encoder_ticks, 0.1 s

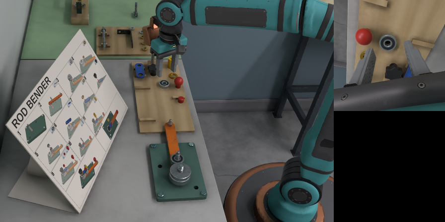R joints 13 -5 107 1 78 35, 588 -122 83, 0 1 -100, 74 67 0, 48. Camera 517 1015 899, 4 -75 -66, -99 -12 9
2198,1992,3262,2054,2941,2442,48

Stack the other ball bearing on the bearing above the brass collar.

2210,1998,3266,2049,2928,2425,48
